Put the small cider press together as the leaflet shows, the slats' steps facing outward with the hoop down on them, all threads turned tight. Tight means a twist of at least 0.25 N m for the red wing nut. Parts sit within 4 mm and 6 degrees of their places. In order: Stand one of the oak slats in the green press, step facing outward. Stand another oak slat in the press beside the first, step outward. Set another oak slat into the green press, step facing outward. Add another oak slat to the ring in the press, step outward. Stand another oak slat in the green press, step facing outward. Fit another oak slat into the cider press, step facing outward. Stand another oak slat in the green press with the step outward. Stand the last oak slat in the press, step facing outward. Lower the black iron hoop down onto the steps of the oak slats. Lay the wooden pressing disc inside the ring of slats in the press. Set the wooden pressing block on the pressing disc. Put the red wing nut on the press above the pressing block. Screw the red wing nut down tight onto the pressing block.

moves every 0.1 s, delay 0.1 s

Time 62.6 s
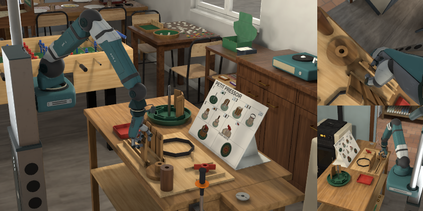C522 R484727721554580526428560466005t514536617i517573607m505541564e426602753

Rt502512497
Rt502512496
Rt502512496
Rt502512496m500499500
Rt502512495
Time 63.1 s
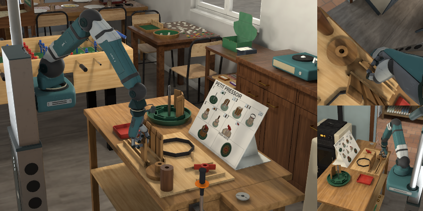C522 R484727721554580526428560465000t516547615i516573607m505541564e426602753

Rt502512495m500498500
Rt502512495m500498500
hold
Rt502512495m500499501
R500500500
R500493500
R500482500
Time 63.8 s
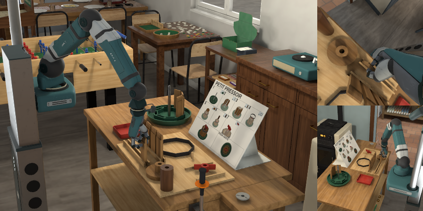C522 R484727721554580526428560465000t516551616i516575608m505539563e426601753

R500469500
R499458501
R500447500m500502500
R500440500
R501436501500499500500m500503501
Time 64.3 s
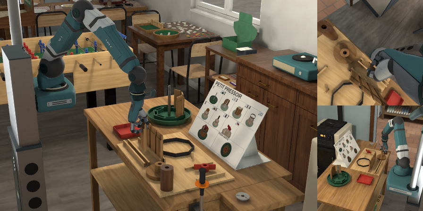C522 R484706721555580526428560466000t516552616i516576608m505540563e418593758

R501437506500495501500
R505448522500483501500m500501502
R508463540500469501500m500499502
R511480553500458500500
R511493558500453500500
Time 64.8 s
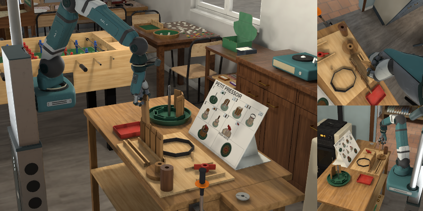C522 R486680733544580541442560445000t516552616i516577608m505542564e407584768

R510499559500452500500
R510500559500451500500
R509500559500451500500
R509500558500451500500
R509501557500451500500
